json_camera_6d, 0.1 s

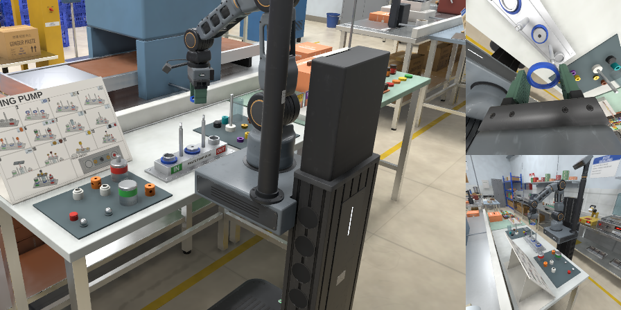R -113 -191 1580, -4 90 43, -28 -42 86, 53. Base. Camera 730, 4 -90 -43
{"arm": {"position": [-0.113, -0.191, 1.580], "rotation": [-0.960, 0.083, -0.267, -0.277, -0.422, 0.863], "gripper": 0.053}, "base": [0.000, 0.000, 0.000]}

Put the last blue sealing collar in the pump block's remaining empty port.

{"arm": {"position": [-0.077, -0.200, 1.624], "rotation": [-0.977, 0.060, -0.203, -0.209, -0.431, 0.878], "gripper": 0.048}, "base": [0.000, 0.000, 0.000]}
